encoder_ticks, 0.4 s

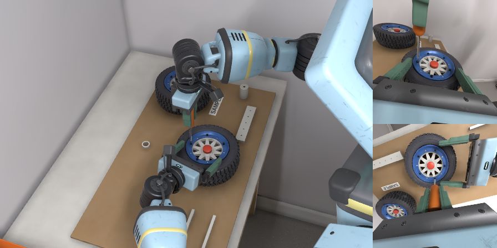R joints 103 0 -81 49 -97 95 33, 587 -12 184, 0 1 -100, -26 96 1, 22. L joints 66 31 -66 78 -51 43 -79, 537 15 98, 10 -96 -27, -99 -10 0, 110. Torso joints 487. Base. Camera 43 627 1078, 45 -51 -74, -78 -63 -4
3222,2050,1131,2606,944,3134,2424,22,2803,2397,1302,2939,1473,2538,1147,110,487,0,0,2048

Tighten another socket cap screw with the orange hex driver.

3212,2050,1152,2611,919,3144,3021,13,2807,2397,1296,2938,1468,2539,1154,110,486,0,0,2048
